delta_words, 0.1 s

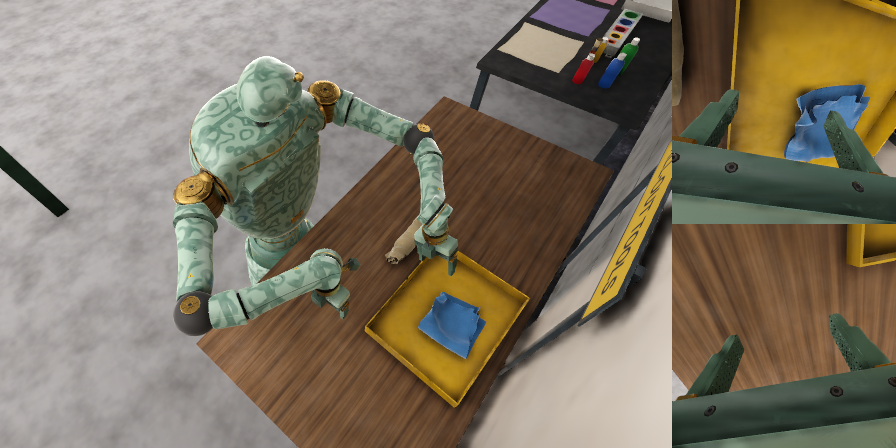R -63 983 391, 0 100 0, 77 0 -64, 88. L 249 1001 515, 17 97 -18, 72 -24 -65, 88. Base. Camera 1106, -4 83 55, 100 5 0

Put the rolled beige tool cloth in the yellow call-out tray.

R right 46 down 5 away 45 tipaway 0 L right 14 away 66 tipaway 3 ccw 1 tipleft 2 B500500500
